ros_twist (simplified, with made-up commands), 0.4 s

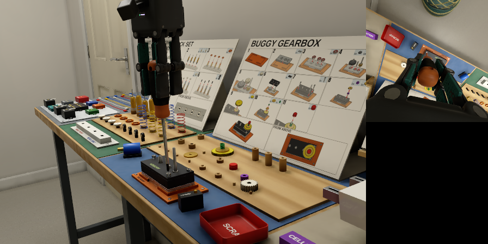R 672 -108 204, 0 1 -100, 15 99 1, 30. Camera 213 -556 291, 73 64 -24, 65 -76 -6

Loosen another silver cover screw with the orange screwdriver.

twist: {linear: {x: 0.001, y: 0.002, z: 0.000}, angular: {x: 0.00, y: 0.00, z: -1.63}}
gripper: {position: 0.021}
